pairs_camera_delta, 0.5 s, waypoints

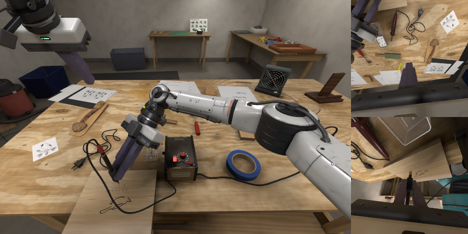R -171 161 412, -51 86 -5, 75 42 -52, 18. L -264 -116 433, -1 43 90, -100 1 -1, 0. Base. Head 0 39. Camera 470, 0 -78 -63

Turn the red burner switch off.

R: position x=-7 y=-3 z=-3 rotation rx=+0.2 ry=+0.2 rz=-0.3 grip=-18 | L: position x=+0 y=+0 z=+0 | base forward=+0 left=+0 turn_left=+0.0 | head pan=+0.0 tilt=-0.1
